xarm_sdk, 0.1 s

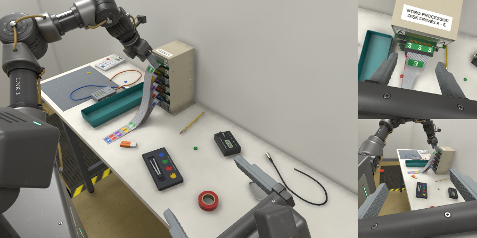R 314 -62 435, 5 98 -20, 94 2 35, 110. L 523 639 257, 50 13 -86, 25 -97 0, 68. Base. Camera 175 -240 748, 36 68 -64, 88 -48 -1
right.set_servo_cartesian([314.1, -61.6, 434.8, 119.3, -66.2, 149.8])
right.set_gripper_position(850)
left.set_servo_cartesian([523.4, 638.6, 256.7, -180.0, -31.2, 14.4])
left.set_gripper_position(525)
base.move(0.0, 0.0, 0.0)

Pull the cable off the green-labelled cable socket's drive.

right.set_servo_cartesian([313.6, -61.3, 434.8, 119.3, -66.2, 149.9])
left.set_servo_cartesian([538.9, 642.8, 245.6, -180.0, -30.3, 14.4])
